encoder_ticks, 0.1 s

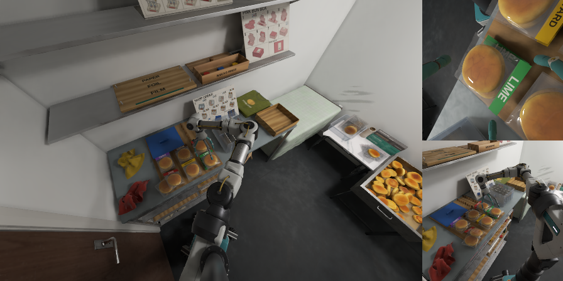R joints 83 99 -93 107 109 -100 46, 236 -545 81, -40 31 -86, 68 -53 -51, 153, tips 0 -83 200, 71 41 200, -72 42 200. Torso joints 390. Base. Head -68 56. Camera 16 -78 1052, 21 -51 -84, -93 -37 0
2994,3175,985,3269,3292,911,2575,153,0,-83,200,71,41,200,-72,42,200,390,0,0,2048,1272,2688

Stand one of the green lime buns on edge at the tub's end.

2971,3166,963,3260,3278,956,2566,134,0,-71,200,61,35,200,-62,37,200,390,0,0,2048,1273,2688
